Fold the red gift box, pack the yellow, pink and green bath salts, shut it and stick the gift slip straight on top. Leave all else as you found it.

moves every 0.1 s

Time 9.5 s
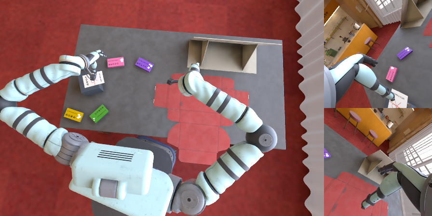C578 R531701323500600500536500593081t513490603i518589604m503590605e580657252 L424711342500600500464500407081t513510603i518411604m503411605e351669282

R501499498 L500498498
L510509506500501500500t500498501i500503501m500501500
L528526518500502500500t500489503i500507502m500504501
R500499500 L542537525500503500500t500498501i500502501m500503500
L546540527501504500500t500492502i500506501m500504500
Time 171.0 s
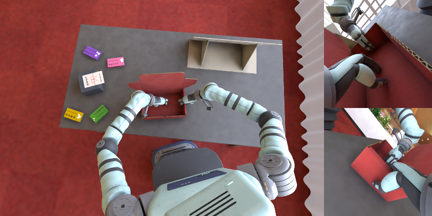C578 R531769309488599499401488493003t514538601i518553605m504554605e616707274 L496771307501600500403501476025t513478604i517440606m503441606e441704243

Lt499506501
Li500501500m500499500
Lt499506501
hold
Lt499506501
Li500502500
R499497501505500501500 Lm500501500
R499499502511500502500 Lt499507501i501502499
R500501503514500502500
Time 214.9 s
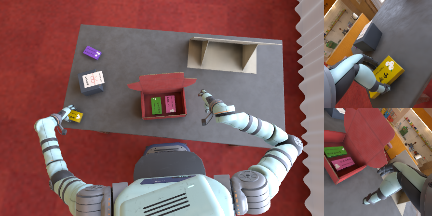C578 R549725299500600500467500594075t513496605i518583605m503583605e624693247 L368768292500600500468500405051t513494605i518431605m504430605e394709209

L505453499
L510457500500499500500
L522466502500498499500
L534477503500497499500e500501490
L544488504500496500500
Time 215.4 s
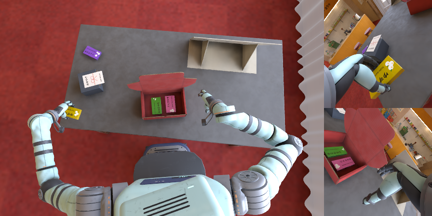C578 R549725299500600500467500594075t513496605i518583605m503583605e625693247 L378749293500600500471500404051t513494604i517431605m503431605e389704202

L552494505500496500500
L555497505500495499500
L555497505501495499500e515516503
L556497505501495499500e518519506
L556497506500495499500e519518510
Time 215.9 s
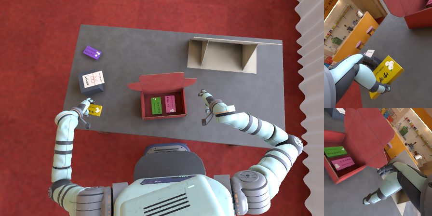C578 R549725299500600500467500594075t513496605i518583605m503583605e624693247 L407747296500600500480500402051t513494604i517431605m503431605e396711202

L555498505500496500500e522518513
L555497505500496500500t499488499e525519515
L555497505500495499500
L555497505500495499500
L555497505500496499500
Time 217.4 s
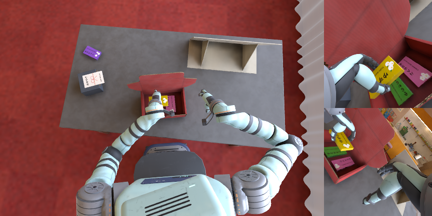C578 R549725299500600500467500594075t513496605i518583605m503583605e625693247 L495746307499600500507500400051t512494604i517431605m503431605e442724237

L518498500500499499500e505491517
L508498499500499499500e500494511
L502498499e497496508
Le497497505
hold
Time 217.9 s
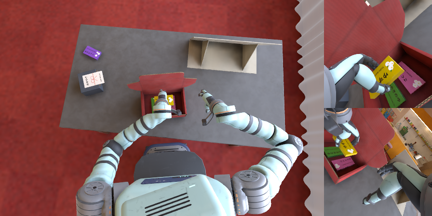C578 R549725299500600500467500594075t513496605i518583605m503583605e625693247 L500745307500600500509500400051t512494604i517431605m503431605e443721243

hold
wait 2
Lt501488500i501507500
L498499499
L497498499
L498498499
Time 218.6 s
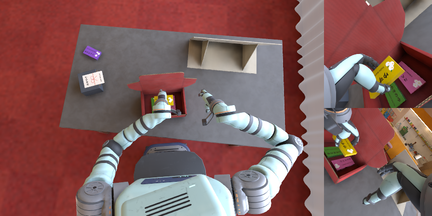C578 R549725299500600500467500594075t513496605i518583605m503583605e625693247 L500745307500600500508500400051t512495604i518431605m503431605e442721243

hold
hold
L499507499
L499517499
L499527499
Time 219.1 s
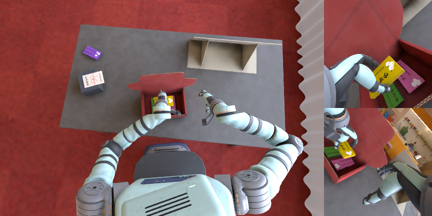C578 R549725299500600500467500594075t513496605i518583605m503583605e625693247 L500751307500600500509500400051t512495604i518431605m504431605e442721242

L499533499
L499531499
L499524499e497499501
L499517499e497498502
L499513499t501490500i499505499m500504499
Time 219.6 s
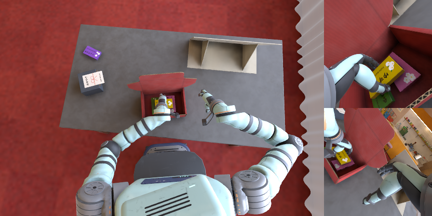C578 R549725299500600500467500594075t513496605i518583605m503583605e625693247 L500766307500600500508500400051t512495604i518431605m504431605e440721242

L499507499t500497500i500502500m500501500
Lt500501500i500499500m500499500
Lt500501500i500499500m500498500
Lt500502500i500498500m500498500
Lt500502500i500497500m500497500
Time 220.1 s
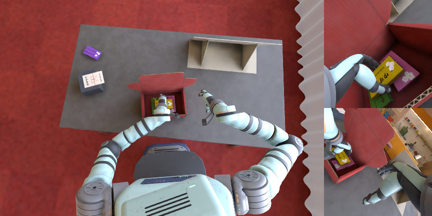C578 R549725299500600500467500594075t513496605i518583605m503583605e625693247 L500767307500600500508500400056t512497604i518429605m503429605e440721241

Lt500504500i500496500m500496500
Lt500503500i500496500m500496500
Lt501500500i500496500m500496500
Lt500498500m500498500
hold
hold
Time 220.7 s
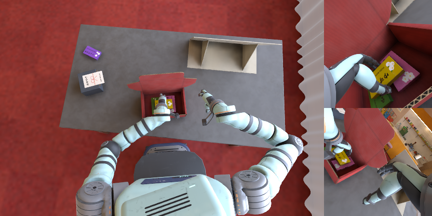C578 R549725299500600500467500594075t513496605i518583605m503583605e625693247 L500767307500600500508500400062t513498604i518423605m503424605e440721241

L499494499
L498474498
L493455497t500503500i499497500m500497500
L481453493500502500500t500508500i499492500m500492500e486499498
L468459490500504500500e473498495
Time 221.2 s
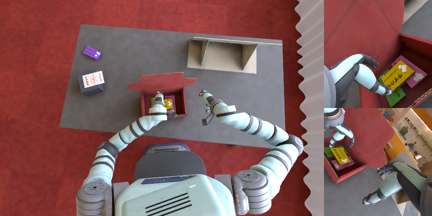C578 R550725299500600500467500594075t513496605i518583605m503583605e625693247 L495750306501600500506500400072t513503605i518418606m503419605e437721240

L456466486500505500500e463498488
L448472483500506501500i500499500e456495483
L448474483500507501500e455491482
L453474483500507501500e457487483
L459474484499507500500
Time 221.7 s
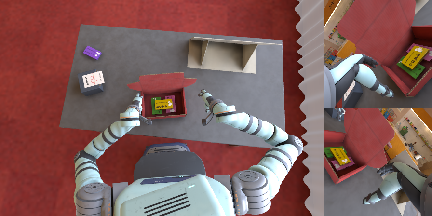C578 R549725299500600500467500594075t513496605i518583605m503583605e625693247 L469735297500600501494501400078t513506604i517415605m503416605e414718231

L464475486499508500500
L469478488500507501500
L474481489500506501500
L481486491499504500500
L488490494499503500500
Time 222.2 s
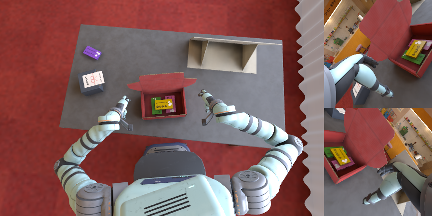C578 R549725299500600500467500594075t513496605i518583605m503583605e625693247 L455725291500600500483500401078t513506604i517415605m503416605e398709224

L494494497
hold
hold
L500499499
hold
R501499503501504503500t500505500i500494500m500494500 L500495508500498493500t500494500i500505500m500505500
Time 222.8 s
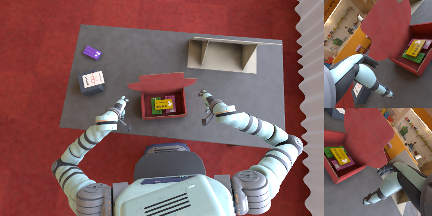C578 R549725299499600500468500595075t513496605i518583605m503583605e624693247 L454724292502600500483500402078t513506604i517416605m503416605e397708224

R504500512503511507500t500511500i500488500m500489500 L502488524499493481500t500489500i500511500m500511500
R506501518504516510500t500511500i500488500m500488500 L503483536499490472500t500488500i500511500m500512500
R506501520504517512500t500503500i500497500m500499500 L503481539499489469500t500489500i500510500m500512500
R506501519504517512500t501517499i500489500m500494500 L503482539499489469500t500489500i500510500m500512500
R506501518505517511500t500503500i500498500m500497500 L504483538499489469500t500488500i500510500m500512500e520513510
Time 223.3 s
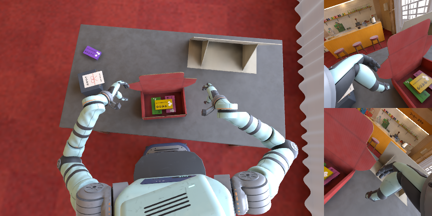C578 R552726310480598509498490600047t513511605i518568605m503572605e623699243 L457715312552586502502501400044t513489605i517432606m503434605e401710228

R506501518505517511500t500512499i500491499m500494499 L507485534499490472500t500489500i500511500m500512500e524514511
R505501519505517512500t499496500i500503500m500499500 L512489529500491476500t500490500m500505500
R505502519505517511500 L520494522500493483500t500497500i500506500m500505500
R505502518504517511500t500494500 L529499514500496491500t500496500i500504500
R505501518505517511500 L532505508t501491498i500508498m500505499
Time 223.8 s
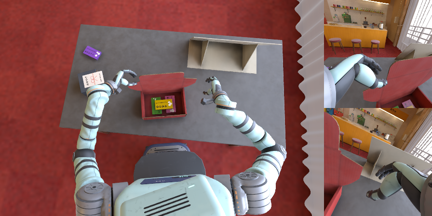C578 R554727321465590525533486593047t512510605i518569605m503570605e617708239 L468712325576565508513497401024t513479605i517443606m503443605e413715235

R505501518505517511500 L530510504t500498500i500504500m500502500
R505502518504517512500 L527513502t500498499i500503499
R504502519505518512500 L525514501t501486495i500510497m500505498
R502503519505518511500 L518511500t500499500i500502500m500502500
R499505519505519512500e473515504 L508505499t500499501i500502501m500505500
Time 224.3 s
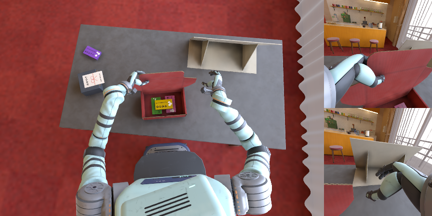C578 R556729333458578545564491576048t513509604i518570605m503570605e605717238 L481719326576565508513497401008t513470603i517451604m503448605e423719237

R494508521505520513500 Lt499503502i500499502
R489511522505521513500 Lt500499501i500503500m500504500
R488510517505518511500 Lt500497500i500505500m500505500
R490506509504511507500 Lt500496500i500505500m500505500
R495502503502505503500 Lt500496500i500504500m500505500
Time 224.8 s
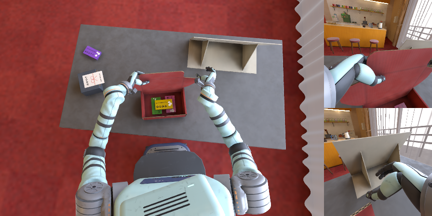C578 R551734342460566563585501553048t513509604i518570605m503570605e588724241 L481719326576565509513497401003t513469604i517454605m503454605e423720237

L501498498t500496500i500505500m500505500
Lt500497499i500503499m500501499
R500498499500500500500 Lt502483493i499511495m500505497
Lt504470484i498519489m501509494
Lt506465478i498523486m501512493
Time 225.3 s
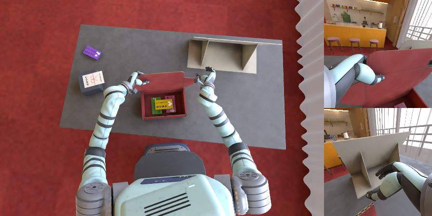C578 R551734342460566563585501553048t513509604i518570605m503570605e587724241 L481719326576565509513497401000t513467604i517457605m504456605e423720236

hold
R501498500 Li498523486m500512493
L501497499t505467479
hold
L500498499
hold
R499498497
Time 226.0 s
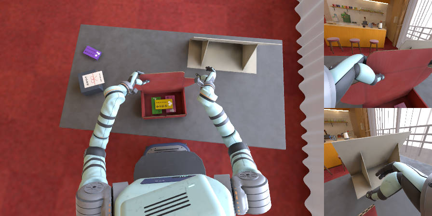C578 R551734343460566563585501553048t513509604i518570605m503570605e587724241 L481719326576565509513497401000t513466603i517457605m505456605e424720237

R494498490500501500500 L500499499500497499500
R490498482500503500500e492506490 L500501498500494499500
R491498476500507500500 L500501498500493500500
R494498473500511500500 L501502498500493501500
R492499472500513500500 L502502498500494500500
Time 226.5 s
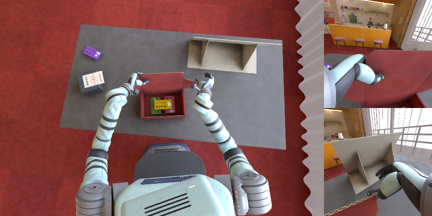C578 R549733333466566567590501544044t512513604i518570605m503570605e581728234 L481719326575564516523498403000t513466603i517457605m505456605e426722234

R488499473500512500500t501495500 L502502499500494500500t506468480m499514492
R483499476500508499500t502494500e477506485 L502502499500495500500
R481498480500504499500t502494500e483504490 L502502499500497500500
R479499486500499500500t502494500e490502493
R478499491500493500500
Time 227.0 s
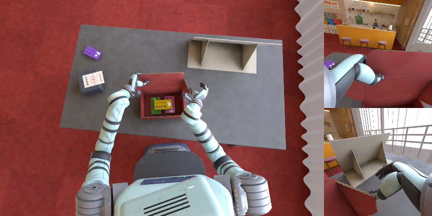C578 R540733321473566570594501535049t513508605i518570605m503570605e571731226 L481719326574564522530498405000t512465603i517457605m504455605e429723233

R481499498500485500500
R485499504500478501500
R487499508500474501500e540492516
R488499510500472501500t499497500e545486521 L501502500499502501500
R490499511500471501500e546481524 L501502500499503500500
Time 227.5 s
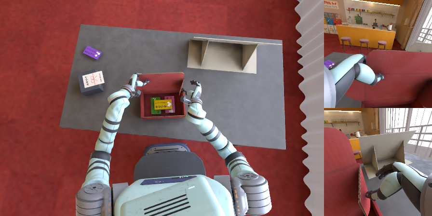C578 R531733323447566554572501569048t513509605i518570605m503570605e586728232 L481719326574564521529498404000t512465603i517457605m504455605e428723233

R490498511500470501500e545475527 L501502500500504500500
R490498510500471501500e541471528 L501502500500507500500
R491498509500472501500t501501500i500498500m500498500e536467529 L501502500499509500500
R492499508499473501500t502505500i500497500e531463531 L501502500499510501500
R492498506499473501500t502517498i500490499m500495499 L501502500500511501500
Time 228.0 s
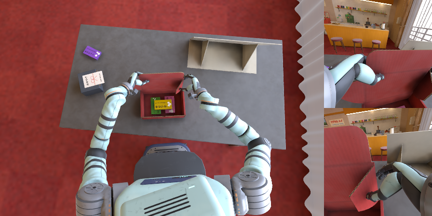C578 R525734327426565518526502597048t511507604i518568605m503568605e607711248 L481719326576564511516498401000t513466603i517457605m504456605e424720236

R493498504500476501500t503529494i500483497m501491498 L501502500500510500500
R494498503500479501500t504533491i499480495m501489497 L502502500499507500500
R495498500500485501500t503522494i499488497m500492498 L502502499499504500500
R496497498500491500500t503512497i500490498m500492499 L501501498500502500500
R496498498t501507499i500488497m500493500 L501501498500500500500
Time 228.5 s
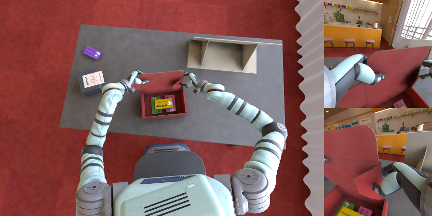C578 R522733328424564493493502600010t512533600i517554603m504556602e613695260 L481719327577564503505498400000t514466603i517457605m504457604e421718238

R496498498t502509498i500487496m500493500 L502501498500499500500
R495498499t502513495i500485495m500493499 L501501498500497500500
Rt502514495m500494499 L501501498500496501500
R496499500t502515494i500488496m500494499 L501501498499496501500
R496499500t502517492i499487495 L501502498499496500500
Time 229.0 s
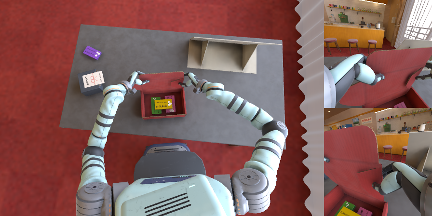C578 R521733328424564492492503600001t512534601i518547603m504548603e612694261 L481719326576564507511498401000t513466603i517457605m504457604e422719237

R496498500t503519491i499486494m500494498 L501502499500497500500
Rt503521490i499485494m500493498
R497499500t504522489i500484493
R497499499t504523488i500482492m501492497
Rt505526486i502481491m501491496
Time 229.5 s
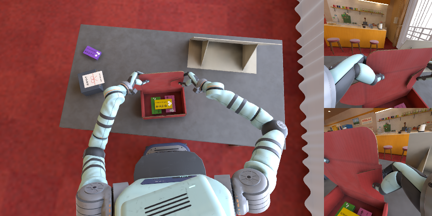C578 R521733329424564492492502600000t511534602i515546603m503547604e612694262 L481719327576564509514498401000t513466603i517457605m504457604e423719236

hold
Rt505528485i499480490m500490496
hold
Rt505529483i499479489m500490495 Lt504474487i499518490m500509495
R497500499 Lt501491496i500507497m500503498
R498500499 L500502499t500501500i500499500m501500500
R499500499 L498502499t500501500m501499500
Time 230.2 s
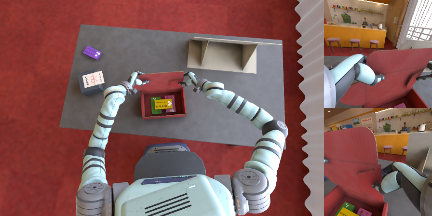C578 R521733329424564492492502600000t512534602i517546604m502546604e612694262 L481720327576564509514498401000t513467604i518457605m503456605e423719236

L494500499t500501500i500498500m500498500
L478494498t500501500i500498500m500498500e489497496
L460488496t500505500i500493500m500494500
R499499498t504530482m502489494 L450487495500497500500t499512500i500488500m501488500
L449490495500493500500t499516500i500483500m500485500
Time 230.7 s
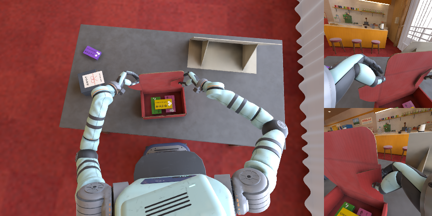C578 R521733329424564492492502600000t512534602i517546604m502546604e612693262 L466716325576565510515498401011t513473604i518450605m503449605e414717233

Rt503527485i499481490m503490495 L457499495500484500500t500518500i500481500m500482500
Rt502522489i499485493m503492496 L466509495500476501500m500486500e508515475
Rt503525487i499483491m502491495 L473517496500470501500
Rt502524487m500491495 L477520497500467501500
Rt501521490i498486493m500493496 L480520499500466501500
